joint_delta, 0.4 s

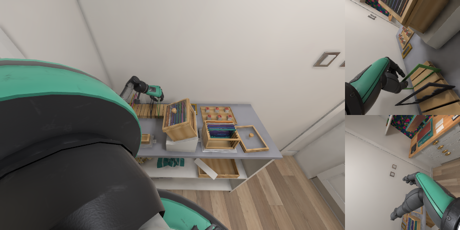R joints -2 39 48 122 -93 70 -97, 418 -383 556, 52 86 3, 82 -48 -32, 96, tips 15 -12 123, 21 106 124, 4 106 125, -13 107 122, -28 104 102. L joints 14 39 27 56 70 -67 -102, 461 593 116, 35 22 -91, -71 70 -10, 3, tips 15 -34 124, 16 -60 125, 6 -44 74, -10 -40 66, -22 -39 59. Torso joints 449. Base. Head 45 46. Camera 57 57 669, 49 49 -72, 71 -71 0

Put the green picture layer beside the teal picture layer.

L499500500501500500500497t500497500i500502500m500500500r500500500l500500500 B500500500 E500500
